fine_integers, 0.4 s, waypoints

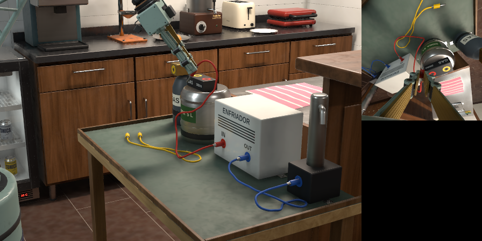R 837 556 286, 50 -26 -83, 57 81 10, 14. Camera -10 -1033 651, 43 85 -30, 89 -46 -1
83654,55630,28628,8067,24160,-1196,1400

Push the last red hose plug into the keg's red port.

87108,57206,31614,4443,20572,-2006,39
